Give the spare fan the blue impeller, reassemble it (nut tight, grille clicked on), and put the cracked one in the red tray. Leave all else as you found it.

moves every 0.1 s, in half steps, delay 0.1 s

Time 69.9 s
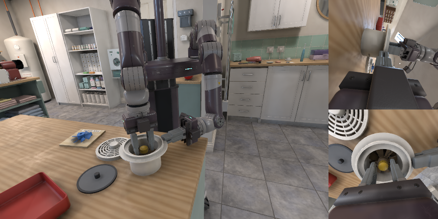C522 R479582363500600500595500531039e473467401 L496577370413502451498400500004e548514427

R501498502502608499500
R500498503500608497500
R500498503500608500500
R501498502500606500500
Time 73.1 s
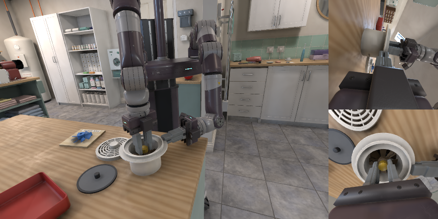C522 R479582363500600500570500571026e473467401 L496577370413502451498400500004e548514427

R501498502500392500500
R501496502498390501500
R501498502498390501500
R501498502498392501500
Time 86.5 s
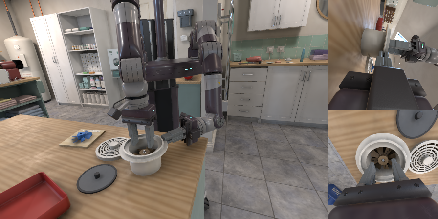C522 R479578363500600500407500537046e473464404 L496577370413502451498400499004e548514427

R500526503
R501516502
R501510502
hold
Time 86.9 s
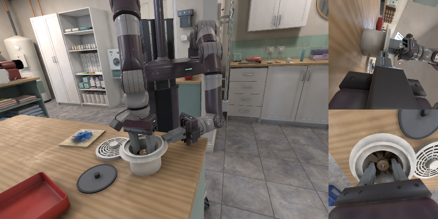C522 R479585363500600500407500537046e473469401 L496577370413502451498400499004e548514427

R500500503
R501498502500500500460
R501498502500500500460
R500498503500500500467
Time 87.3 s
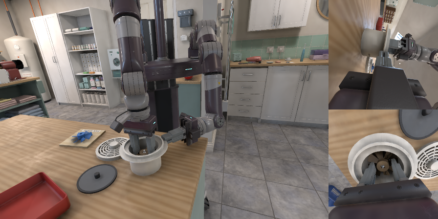C522 R478585363500600500407500537045e473470401 L496577370413502451498400500004e548514427

hold
R501498502
hold
hold
R501488502
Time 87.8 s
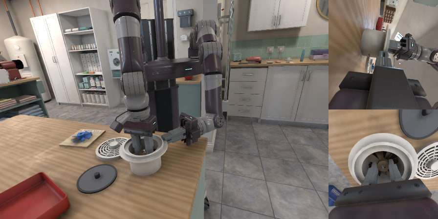C522 R479585363501600500407500537032e473470401 L496577370413502451498400500004e548514427

R501476502
R500456503
R501440502
R501436502
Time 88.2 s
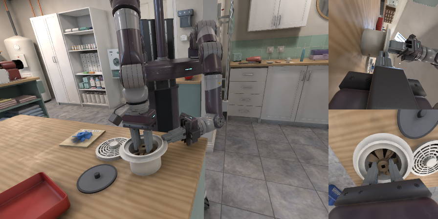C522 R478579363501600500407501537032e473466403 L496577370413502451498400500004e548514427

R500442503
R488456504
R475468503501504502500
R454478508501508502500
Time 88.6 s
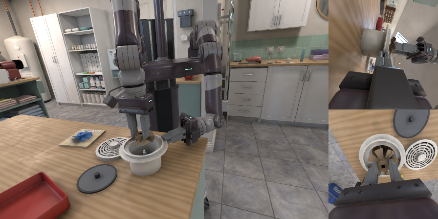C522 R477568363501600500407500538032e471457407 L496577370413502451498400500004e548514427

R431484510500512500500
R413488512500514500500
R399490513498516501500
R393494515500516503500
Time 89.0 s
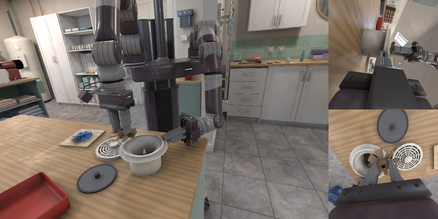C522 R460565365501600500411501546032e463453409 L496577370413502451498400500004e548514427

R393498515501516502500
R394506513501516502500
R396514512500516503500
R406524513500516503500
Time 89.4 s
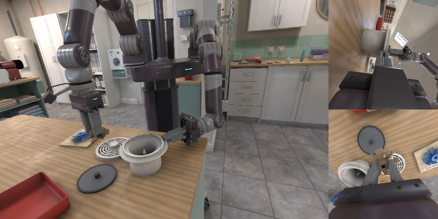C522 R437565368501600500418501557032e449454411 L496577370413502451498400500004e548514427

R419534511500516503500
R435546509500514503500
R450554509498514501500
R466562507498514501500
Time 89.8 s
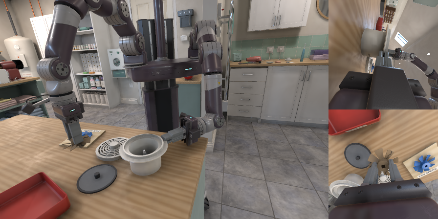C522 R420574370501600500425500566032e438460409 L496577370413502451498400500004e548514427

R478566503500512503500
R490560503
R497546502500502500500
R501532502
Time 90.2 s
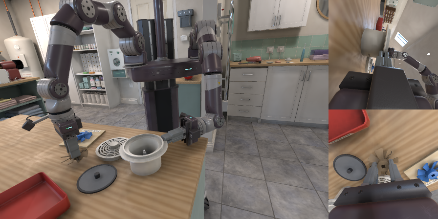C522 R416588370500600501430500571032e433471406 L496577370413502451498400500004e548514427

R501522502
R501516502
R501510502
hold
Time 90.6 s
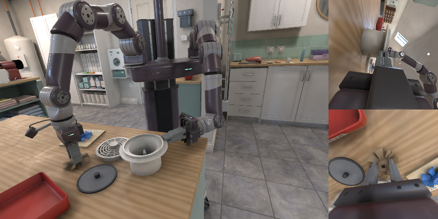C522 R416593370500600501430500571032e432476404 L496577370413502451498400500004e548514427

R501498502498500501515
R501498502
hold
hold
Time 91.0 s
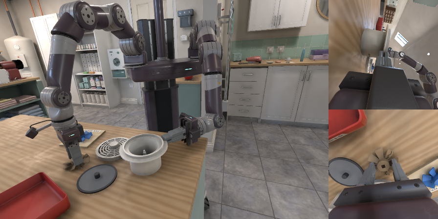C522 R416593370500600500430500571047e432477404 L496577370413502451498400500004e548514427

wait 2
R501488502
R501478502
R500464503500502500500
R500454507500504500500
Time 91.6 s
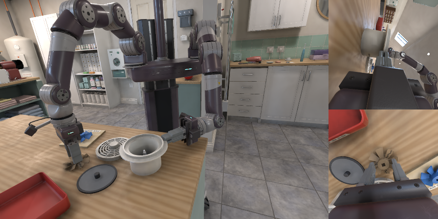C522 R416590370500600500430500571047e433475405 L496577370413502451498400500004e548514427

R496452518500510500500
R490458534502516499500
R482464554502522499500
R473468573500526500500
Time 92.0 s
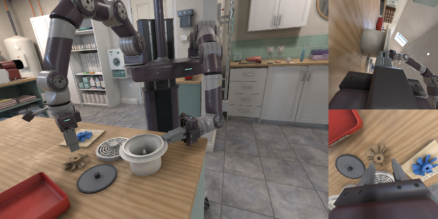C522 R414580375500600500437500577047e433466409 L496577370413502451498400500004e548514427

R468474586500528500500
R467482595502530499500
R465488596503530500500
R467492592501528502500
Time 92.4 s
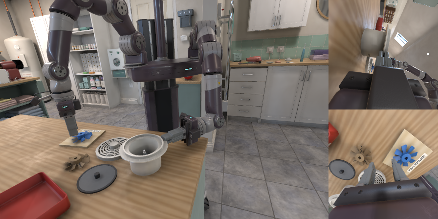C522 R407576394500600499455501589047e428457420 L496577370413502451498400500004e548514427

R473496580500528500500
R479498564502526499500
R485498545503520500500
R490498527501514502500
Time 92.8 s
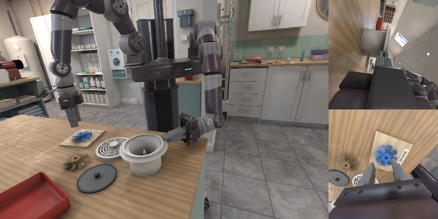C522 R402575410501600499474501597047e422454429 L496577370413502451498400500004e548514427

R496500515
hold
R501498502
hold
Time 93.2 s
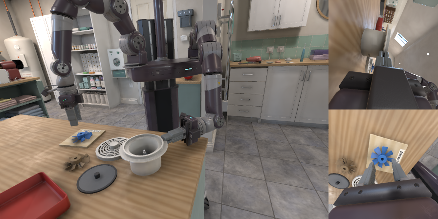C522 R401575412500600500478500598047e421454431 L496577370413502451498400500004e548514427

hold
hold
R503508500500502500500
R506518501
R509532499
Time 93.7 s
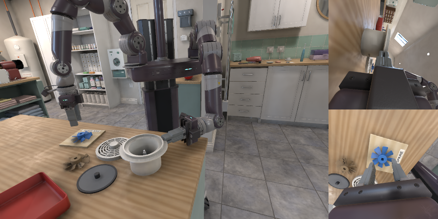C522 R401576412500600500479500598047e421454430 L496577370413502451498400500004e548514427

R509544499
R507544500
R503536500
R501526502
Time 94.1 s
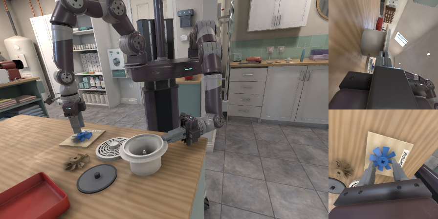C522 R402585411500600500479500598047e419461427 L496577370413502451498400500004e548514427

R502520503
R502512503
R501508502
hold
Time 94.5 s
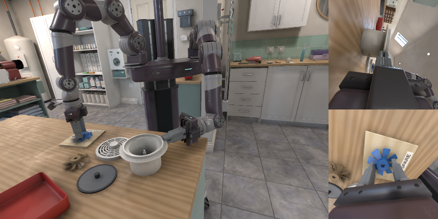C522 R402590411500600500479500598047e417466425 L496577370413502451498400500004e548514427

hold
R501498502500500500460
R501498502500500500460
R501498502500500500461
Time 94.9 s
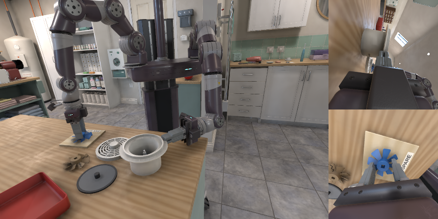C522 R402590411500600500479500598047e417466425 L496577370413502451498400500004e548514427

hold
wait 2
R501488502
R501476502
R501464502
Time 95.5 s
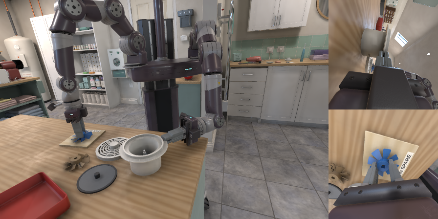C522 R402590411500600500479500598032e417466425 L496577370413502451498400500004e548514427

R503454500
R506452498
R515456494
R532460482
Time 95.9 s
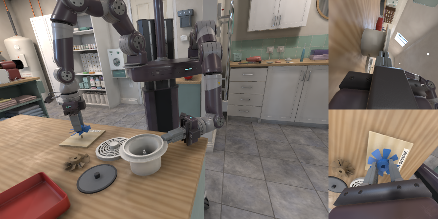C522 R403581411500600500479500598032e421458428 L496577370413502451498400500004e548514427

R550464470
R569470459
R585476450500502500500
R591480445499502498500
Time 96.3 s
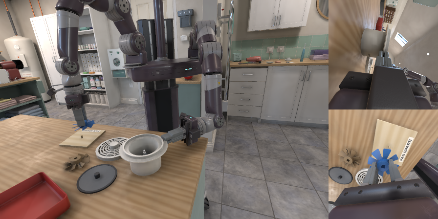C522 R413573404500600500479500598032e430451426 L496577370413502451498400500004e548514427

R596484445
R597488443499502498500
R596490442
R594492443499502496500
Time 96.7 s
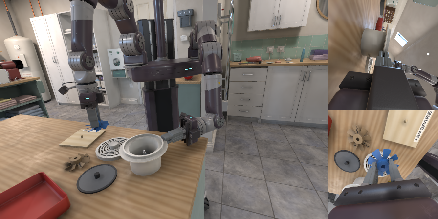C522 R433570392499600500481499598032e444449419 L496577370413502451498400500004e548514427

R596494442
R596494442499502498500
R597496443499502498500
R596496445499502498500
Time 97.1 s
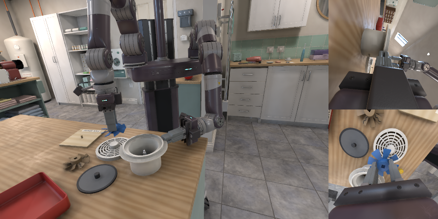C522 R451569381499600501482499598032e457451414 L496577370413502451498400500004e548514427

R590496446499502498500
R577498453
R564498462
R546500475499502498500
